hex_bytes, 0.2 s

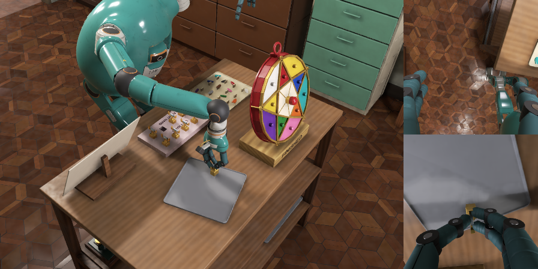R 63 1036 958, 1 100 0, -72 0 69, 0, tips 0 -8 145, 12 9 146, -12 10 146. L 210 879 1766, 1 100 -1, -50 0 -87, 126, tips 0 75 145, 12 -74 147, -12 -74 147. Base. Camera 1090, 1 68 73, 100 -2 0

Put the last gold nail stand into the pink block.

7F58417A67FD800739FFF800800800800800800800800800800800800800800800000800800800800800800800800800800800800
